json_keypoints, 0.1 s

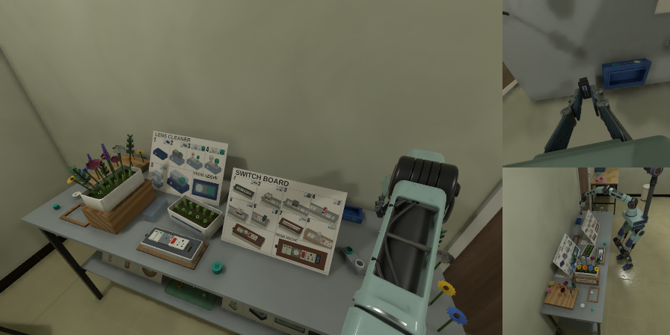R 580 -502 884, 27 -10 -96, 34 94 -1, 21. Base. Camera 8 123 1536, 81 -11 -57, -14 -99 0
{"arm": {"points": [546.7, -489.4, 998.5, 572.7, -521.0, 883.9, 586.4, -482.7, 883.7]}, "base": [0.0, 0.0, 0.000]}

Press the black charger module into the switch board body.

{"arm": {"points": [552.6, -453.1, 1037.9, 581.0, -474.1, 922.7, 588.0, -455.2, 922.8]}}
